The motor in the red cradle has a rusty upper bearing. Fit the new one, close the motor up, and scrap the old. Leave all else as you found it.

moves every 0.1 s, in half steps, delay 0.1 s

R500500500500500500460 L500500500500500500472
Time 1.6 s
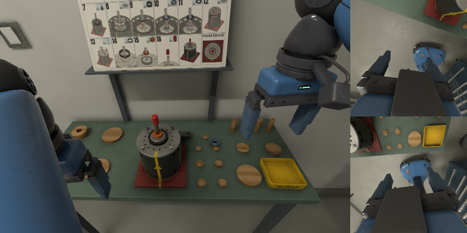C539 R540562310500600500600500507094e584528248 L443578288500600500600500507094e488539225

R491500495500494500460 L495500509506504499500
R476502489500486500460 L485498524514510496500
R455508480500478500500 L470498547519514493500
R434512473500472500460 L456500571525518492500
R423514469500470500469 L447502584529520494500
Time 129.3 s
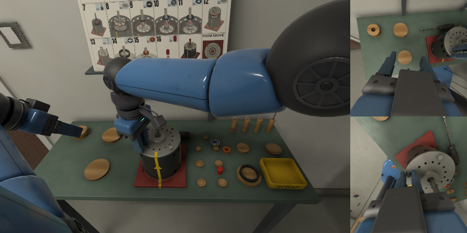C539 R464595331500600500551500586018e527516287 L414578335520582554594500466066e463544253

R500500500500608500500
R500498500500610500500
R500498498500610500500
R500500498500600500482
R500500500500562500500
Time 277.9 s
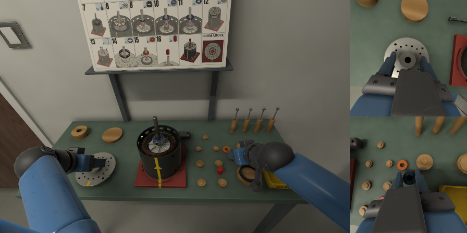C539 R544628347491576564599500514036e586564241 L413624339504582557600500493066e468564250

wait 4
R500488500
R500476500
R500470498
R500466500
R500468500
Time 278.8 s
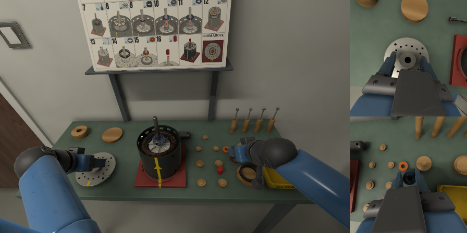C539 R544624347491576564599500514036e587564240 L413624339504582557600500493066e468564250

R500474500
R500484500
hold
hold
hold
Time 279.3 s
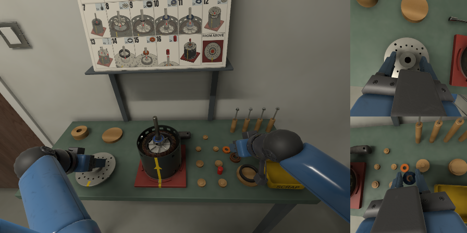C539 R544618347491576564599500514036e587564240 L413624339504582557600500493066e468564250

R484486502498494500500
R466470505496486499500
R448450505496480499500
R436436503496478499500
R432426502498478498500
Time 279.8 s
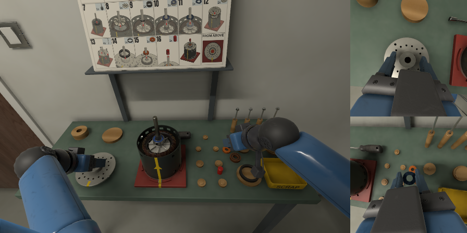C539 R536610348484578561597500525036e586565243 L413624339504582557600500493066e468564250

R431424498498478500500
R433424495498480500500
R433424495498480500500
R430424494498478500500
R430426492498478500500
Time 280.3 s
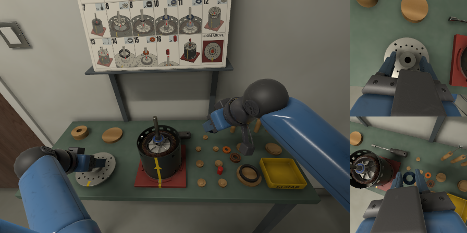C539 R516588347473579555590500544036e579565252 L413624339504582557600500493066e468564250

R428428492500480502500
R424430491500480502500
R422436489500478502500
R418440491502478502500
R412448492502478502500
